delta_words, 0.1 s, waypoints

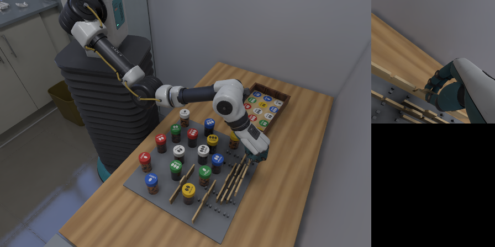R 212 628 454, 0 100 -1, 85 -1 -53, 0, tips 15 40 125, 24 54 126, 7 55 125, -10 40 61, -21 40 55. Base. Camera 757, 0 72 69, 100 0 0

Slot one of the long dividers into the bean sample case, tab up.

R right 9 up 24 away 26 ccw 1t501512496i498492497m499495497r500500497l500500498
